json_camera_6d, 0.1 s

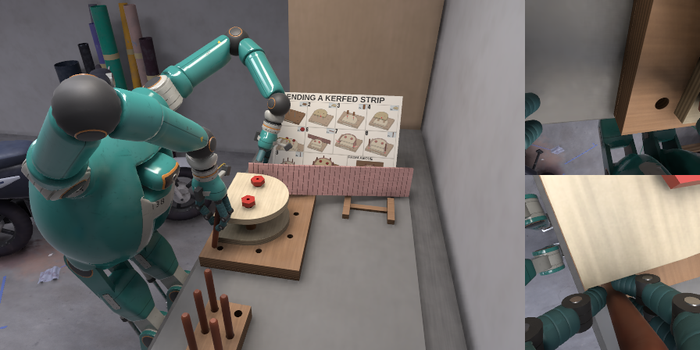R -118 119 956, 9 81 58, 87 22 -44, 5, tips 0 -12 145, 12 7 147, -12 13 147. L -18 -9 1241, -30 90 33, -17 29 -94, 119, tips 0 73 143, 12 -63 147, -12 -63 147. Base. Camera 739, -6 -84 -53
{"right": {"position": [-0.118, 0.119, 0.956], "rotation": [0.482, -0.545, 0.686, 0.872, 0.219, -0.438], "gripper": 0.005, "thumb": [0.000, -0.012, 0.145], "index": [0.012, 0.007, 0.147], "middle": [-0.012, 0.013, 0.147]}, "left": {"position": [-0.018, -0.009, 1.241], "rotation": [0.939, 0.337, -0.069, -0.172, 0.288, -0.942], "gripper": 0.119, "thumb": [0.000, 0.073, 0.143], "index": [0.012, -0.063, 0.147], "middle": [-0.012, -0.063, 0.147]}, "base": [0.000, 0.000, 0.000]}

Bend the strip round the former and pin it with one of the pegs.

{"right": {"position": [-0.117, 0.119, 0.959], "rotation": [0.480, -0.548, 0.685, 0.873, 0.219, -0.437], "gripper": 0.000, "thumb": [0.000, -0.008, 0.143], "index": [0.012, 0.006, 0.146], "middle": [-0.012, 0.004, 0.144]}, "left": {"position": [-0.018, -0.009, 1.239], "rotation": [0.938, 0.337, -0.075, -0.179, 0.289, -0.940], "gripper": 0.119, "thumb": [0.000, 0.073, 0.143], "index": [0.012, -0.063, 0.147], "middle": [-0.012, -0.063, 0.147]}, "base": [0.000, 0.000, 0.000]}
